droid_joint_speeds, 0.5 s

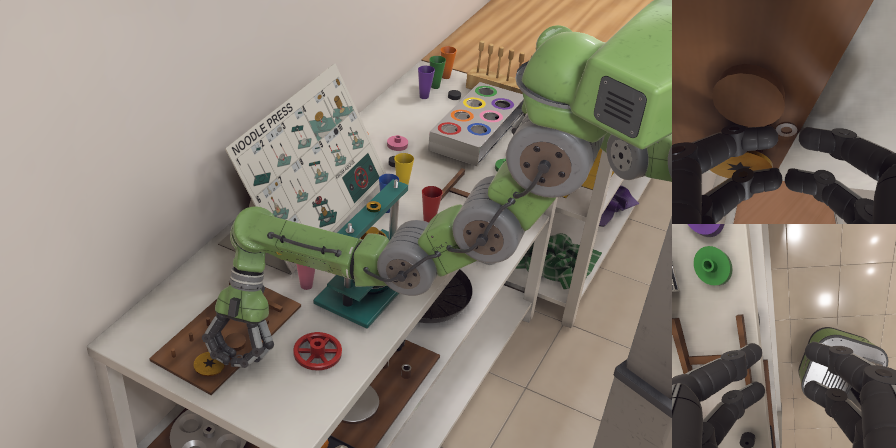R joints 15 -14 67 58 56 -143 -158, 479 -308 151, 0 0 -100, -95 -32 1, 34, tips 18 -25 147, 18 25 147, -18 25 147, -18 -25 147. L joints 26 24 8 54 117 109 152, 463 515 16, -25 40 -88, -85 -53 0, 14, tips 18 18 130, 18 -12 130, -18 -9 131, -18 9 131. Torso joints 781. Base. Camera -518 1063 1216, 61 -49 -62, -62 -79 1

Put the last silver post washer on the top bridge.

[0.00, 0.00, 0.00, 0.00, 0.00, 0.00, 0.00, 0.73, 0.000, 0.000, 0.000, 0.000, 0.000, 0.000, 0.000, 0.000, 0.000, 0.000, 0.000, 0.000, 0.00, 0.00, 0.00, 0.00, 0.00, 0.00, 0.00, 0.95, 0.000, 0.000, 0.000, 0.000, 0.012, 0.001, 0.000, 0.006, 0.000, 0.000, -0.006, 0.000, 0.000, 0.000, 0.000, 0.000]
